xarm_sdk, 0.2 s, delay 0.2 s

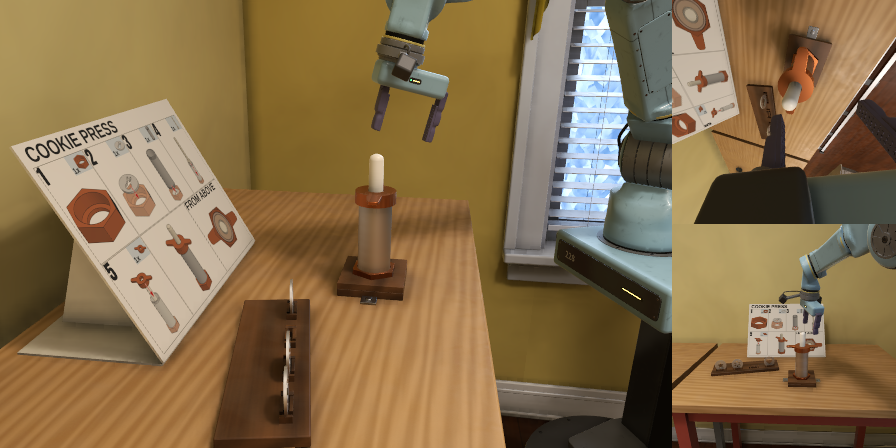R 647 98 1115, 25 -2 -97, -97 2 -25, 72. Base. Camera 918 922 1256, -23 -92 -33, -97 24 0
arm.set_servo_cartesian([647.4, 98.1, 1114.8, -165.7, -1.0, -91.5])
arm.set_gripper_position(850)
base.move(0.0, 0.0, 0.0)

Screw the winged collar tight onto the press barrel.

arm.set_servo_cartesian([616.8, 108.3, 1128.7, -156.6, -7.1, -65.4])
base.move(0.0, 0.2, 0.0)
